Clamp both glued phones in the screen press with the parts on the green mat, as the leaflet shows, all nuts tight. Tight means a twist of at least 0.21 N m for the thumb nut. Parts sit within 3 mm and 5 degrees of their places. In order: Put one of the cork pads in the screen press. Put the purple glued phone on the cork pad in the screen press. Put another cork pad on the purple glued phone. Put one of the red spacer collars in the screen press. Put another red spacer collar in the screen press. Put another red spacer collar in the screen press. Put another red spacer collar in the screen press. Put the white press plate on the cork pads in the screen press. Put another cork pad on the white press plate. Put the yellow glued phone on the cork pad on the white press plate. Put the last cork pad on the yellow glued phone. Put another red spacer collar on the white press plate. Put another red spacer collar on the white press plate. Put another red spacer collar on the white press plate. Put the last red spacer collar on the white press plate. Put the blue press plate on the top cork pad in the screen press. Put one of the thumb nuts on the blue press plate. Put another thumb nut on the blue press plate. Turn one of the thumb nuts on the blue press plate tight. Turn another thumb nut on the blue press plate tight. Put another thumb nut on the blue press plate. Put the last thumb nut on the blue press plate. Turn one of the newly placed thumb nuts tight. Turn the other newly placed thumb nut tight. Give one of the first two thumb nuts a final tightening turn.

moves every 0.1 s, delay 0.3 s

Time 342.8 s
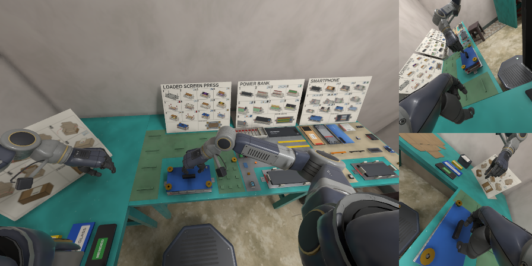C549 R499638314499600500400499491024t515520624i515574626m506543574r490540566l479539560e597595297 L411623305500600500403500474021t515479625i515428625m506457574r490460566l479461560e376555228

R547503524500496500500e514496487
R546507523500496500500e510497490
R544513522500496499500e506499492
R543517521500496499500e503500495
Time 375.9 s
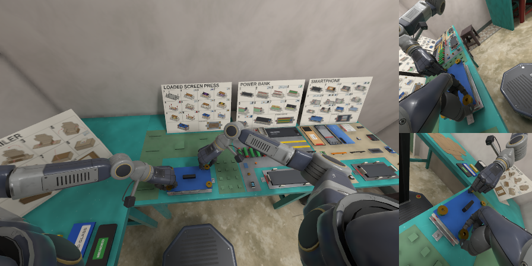C549 R513648323501600499404501471010t509528624i516562625m507544566r490541558l479540553e599597294 L470648300500600500401500489010t518471624i516435625m507456566r490460558l479460553e382562268

R501500500501530500500t513521494i501483494r500501499 L500501499500530501500e514506524
R501500500500530500500t515522493i501482493 L500501499500530501500
R501500500500530500500t515523493i501481493r499501499 L500501499500530501500r500499499
R501500499499531500500t516523493 L500501499500530501500e520501527
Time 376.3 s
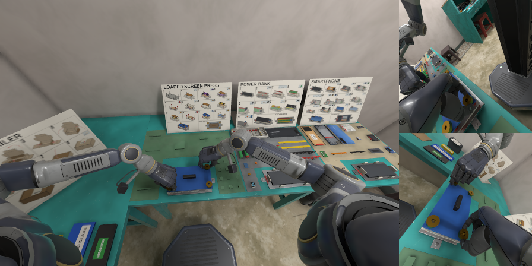C549 R513648324500600500401500514010t508528623i517563625m507545563r490542557l478541551e605599285 L470647299501600501405500533010t517471624i516436625m507456563r490459557l478459551e385569272

R499500494499530500500t514521493 L500501499500530501500
R498500493499530499500i503482494 L500501499500530501500
R496499492499529500500 L501500498501530501500e524500525
R494499491499528500500t506516495i503482494 L500500498501529500500
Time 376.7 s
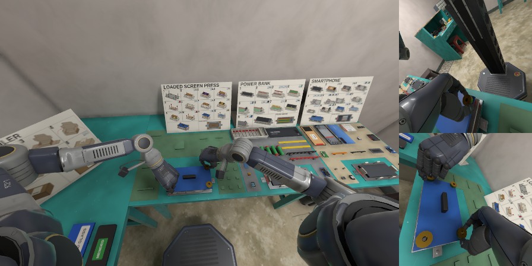C549 R513648324500600500418500557008t510530623i515563625m507545563r490543556l478541551e605605277 L470648299501600500429501571010t517471624i516435625m507455563r490458556l478458551e391570282

R493499491499524500500t506515496i503484495 L500500498500525500500
R493499492499518500500t508513497i503485495 L500500498500519500500e518498515
R494499493499510500500t511509498i502488496 L500501499500511500500
Rt512506499i500492497m500500499 Lt497479493r500499499
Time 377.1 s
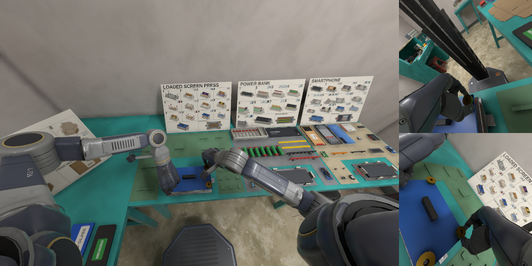C549 R514648324500600500450500587004t508534622i516561625m507545563r490543556l478541551e597616270 L470647299500600500466500594010t518471624i516436625m507455563r490458556l478458551e400570291

R495500493t513503500i500494498 L500500498
Rt512502500i500496499m500500501
Rt509503500r500500501l500500501 Lt497482494i502519493
R495500495t502503500i500498500m500500501 Lt499492498i501508498
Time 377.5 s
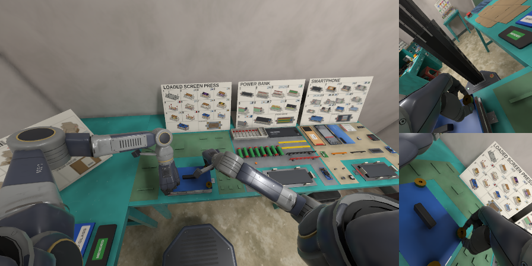C549 R514648324500600500462500593006t507533623i515562625m507545563r490543556l478541551e592620268 L470648299500600500479500598010t518471624i516436625m507455563r490458556l478458551e404569295

Rt497502500i500499500m500500499r500500499l500500499 Lt501500500i501499500
Rt498501499i500501499r500500499l500500499 Lt501502500i501498500
Rt500499499i500502499 Lt500502500i500497500
R498500497t501497499i500503499 Lt500503500i500496500
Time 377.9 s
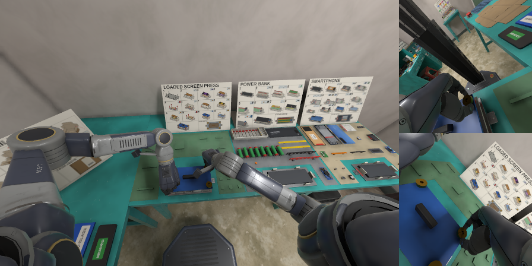C549 R513648324500600500462500592010t509529624i515564626m507545563r490542557l478542552e592620268 L470648299500600500479500598011t517472624i515435625m507455563r490457556l478458551e405569296

Rt505492500i500507500m500499504r500499502l500500502 Lt499506500i500495500m500501504r500502504l500501503
Rt508491501i500507500m500499506r500498506l501499504 Lt498507500i500496500m500502507r500501503
Rt507494501i500504500m499500506r500499505l501498506 Lt497506500i499498500m500501509r500502507l501502506
Rt504498501m499500506l501499504 Lt497505500i499499500r500500504
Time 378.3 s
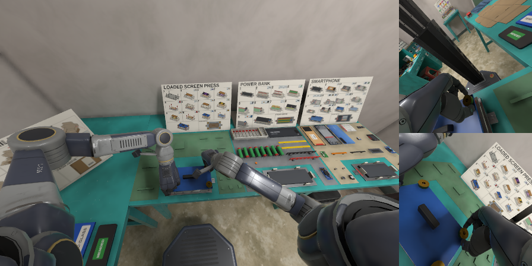C549 R513648324500600500461500592014t507527623i515568625m507545562r490542556l478542551e591620269 L470648299500600500479500598016t518474624i516431625m507455563r490457556l478458551e405569296

Rt501501501m499500506r500500502l500500503 Lt497503500m500499504r500500503l500500503
Rm500500502r500500502l500500502 Lm500499503r500500502l500500502
Rm500500502r500500502 Lr500500502l500500502
Rt501500500m500500502r500500502 Lt499501500r500500502
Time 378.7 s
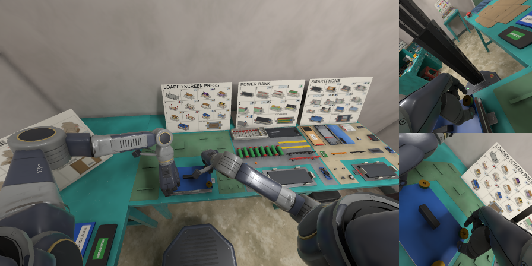C549 R513648323500600499461501592023t514520624i515573625m506544570r490541561l478540556e591620269 L470648299500600500479500598022t515480624i515428625m507457572r490459562l479461557e405569296

Rm500500502r500500502l501500501 Lt499500500r500500502
Rr500500502
Lt499499501r500501501
R500500499500497500500l500499501 L500499499500496500500
R500500499500487500500 L500500499500486500500
R500500499500475500500 L500500499500474500500t500499500e480501483
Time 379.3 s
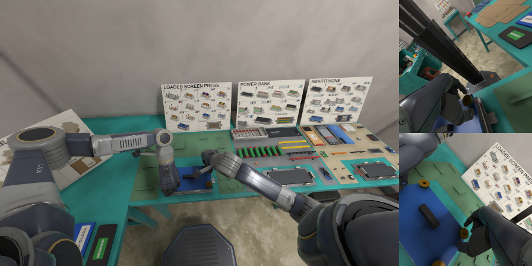C549 R513648323500600499461501592022t515521625i515573625m506543574r490541565l479540559e591620269 L470648299500600500479500598023t514481624i515428625m507456574r490459566l478461559e405569296

R500500499500464500500 L500500499500462500500t502499500
R501500499500456500500t499500500 L500500499500453500500t502498500e467504464
R501500499500453501500 L499500499500450500500t502499499e467499460
R500499500500453502500e511465529 L499500499500450499500
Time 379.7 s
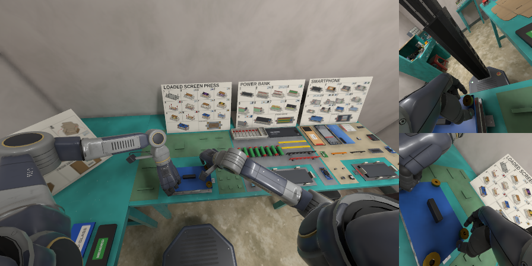C549 R512648323501600499438501578022t516521625i515573625m506543574r490541565l478539560e596616271 L470648299500600500452499588023t513480625i515428625m507456574r490460566l478461559e400570292

R499499499500453502500i501497501 L500500499501450499500t501500500
R498499495499455501500i502495501 L500500499501454500500e484482474
R497499491498463501500i502494500 L499500499501464500500
R496499486498470501500i503493499 L499500498501471500500i500499501
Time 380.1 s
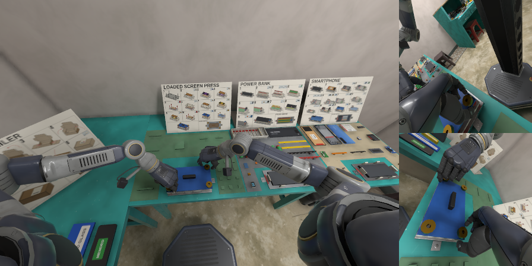C549 R513648325501600500402501520024t515521625i513577625m506544574r490541566l478539560e606599283 L470647299500600500405500530021t515478624i515428625m507456574r490460566l478461559e386569275

R498499483498472500500i503493499e491501510 L500500496500474500500e498490496
R499499481497471499500e483496519 L501500494500475500500i499498501e493521480
R500499479496468498500i503494499e480493523 L501501495501473501500i499498500e492553461
R501500493500470499500e478492522 L500501498501471501500e498563456
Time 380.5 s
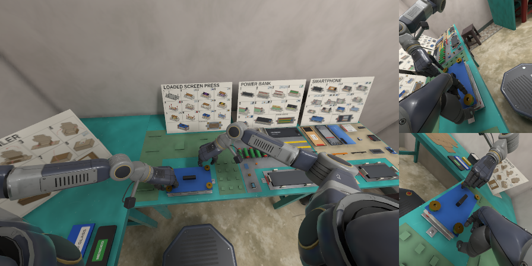C550 R513648326500600503404500473023t515521625i514574626m506543574r490541566l478539560e602594291 L470648298500600500403500477021t515478625i516429625m507456574r490460566l478461559e382561266

R500501500499471500500i499502500e476492522 L500501502500470501500
R500501503499466500500 L500501503499464501500i500501500
R500501501500459500500i499503501 L499501503500458501500
R500500499500455500500e461485525 L499500501501469501500
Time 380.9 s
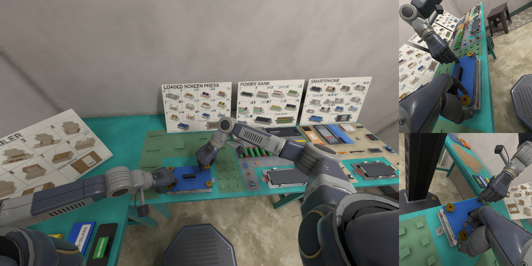C549 R513647324500600501425501434020t515521625i517568625m506544574r490541566l478539560e595592302 L470648299501600500420501440022t515478625i515427626m507456574r490460566l478461559e379578254

R501500498500454500500t500503500i499499500 L499500499500486501500t500497500i500502500
R501501499500464500500t500506500i499495500 L500501499500492501500t500494500i500506500
R500501500500477499500i500494500 L500501499500490501500
R501501500501489499500t500505500 L501501498500492501500t499495500i500506500
